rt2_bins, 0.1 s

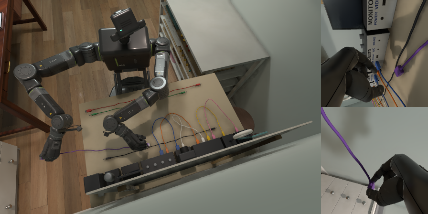R 633 -460 60, 11 -77 -63, 99 15 0, 6, tips 15 33 124, 15 63 125, 6 45 63, -11 43 56, -22 42 51. L 632 48 68, -11 77 -63, -99 -14 0, 16, tips 15 -25 125, 15 -69 125, 6 -43 74, -10 -40 66, -21 -39 59. Base. Camera 863 45 997, -42 12 -90, 15 99 6

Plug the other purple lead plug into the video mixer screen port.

0 128 127 127 128 128 128 255 128 128 128 128 128 128 128 128 128 128 128 128 128 128 128 128 127 128 128 128 128 212 128 128 128 128 128 128 128 128 128 128 128 128 128 128 128 128 128 128
